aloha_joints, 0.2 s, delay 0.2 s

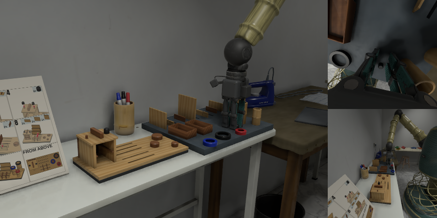R joints 138 23 26 130 -69 -37 70, 548 -143 38, 0 -1 -100, 2 -100 1, 28. Torso joints 411. Camera 20 766 377, 65 -71 -28, -73 -68 2
[2.411, 0.402, 0.458, 2.276, -1.200, -0.651, 1.218, 0.25, 0.411]

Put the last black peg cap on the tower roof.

[2.411, 0.404, 0.459, 2.276, -1.200, -0.652, 1.210, 0.00, 0.411]
